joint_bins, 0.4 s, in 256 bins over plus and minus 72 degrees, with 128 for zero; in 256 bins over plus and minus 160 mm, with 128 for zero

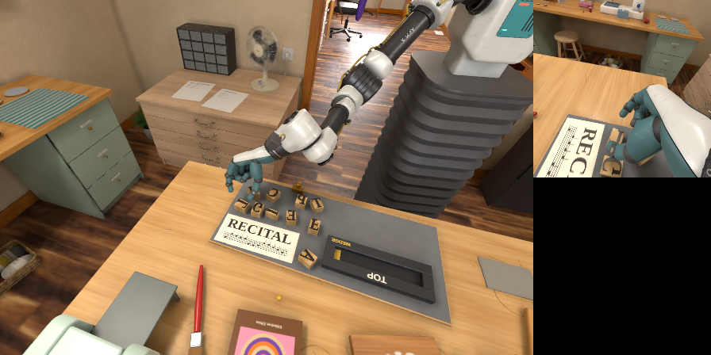R joints 26 36 55 -9 -65 109, 487 -675 77, 45 -15 -88, -32 -95 0, 27, tips 15 17 124, 16 74 125, 6 44 74, -10 40 66, -21 39 59. Torso joints 458. Base. Camera 908 -552 559, -70 -9 -70, -15 99 2

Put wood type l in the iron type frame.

128 127 125 127 130 129 84 128 126 128 127 132 129 128 128 128 128 128 128 128 128 128 128 128 128 128
